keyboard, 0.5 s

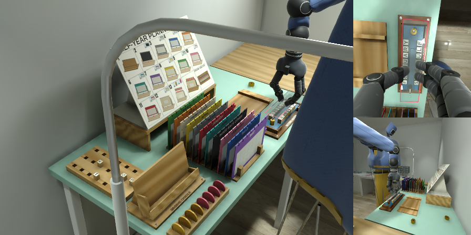R 422 758 1265, 0 100 0, 80 0 -61, 10, tips 0 -17 176, 15 16 177, -15 16 178. Base. Camera 856, 0 56 83, 100 0 0

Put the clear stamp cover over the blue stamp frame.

> a2 f8 w1 k1 q1 l1 x10
